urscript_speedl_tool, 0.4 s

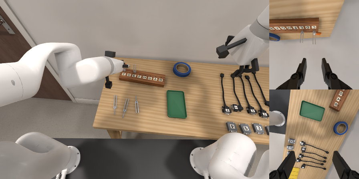R 375 399 389, -8 100 5, -18 -7 98, 89. L -87 481 483, 18 63 76, -97 0 24, 40. Camera 1495, 0 83 56, 100 0 0

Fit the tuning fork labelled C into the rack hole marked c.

halt
